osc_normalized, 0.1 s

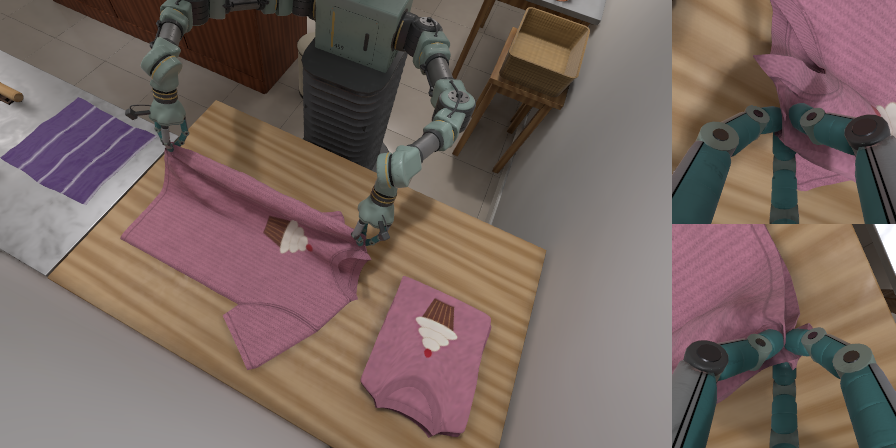R 685 -325 141, 34 -2 -94, -84 -46 -29, 3, tips 0 -9 146, 7 5 147, -10 6 146. L 714 308 141, 34 -2 -94, 79 -54 29, 4, tips 0 12 146, 5 -4 147, -10 -5 146. Base. Camera 1128 345 1003, -44 -13 -89, -41 91 7

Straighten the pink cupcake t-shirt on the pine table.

[0.004, 0.000, 0.002, 0.000, 0.000, 0.000, 0.66, 0.000, 0.000, 0.000, 0.000, 0.000, 0.000, 0.000, 0.000, 0.000, 0.004, 0.001, 0.002, 0.003, -0.005, 0.001, 0.64, 0.000, 0.000, 0.000, 0.000, 0.000, 0.000, 0.000, 0.000, 0.000, 0.000, 0.000, 0.000]
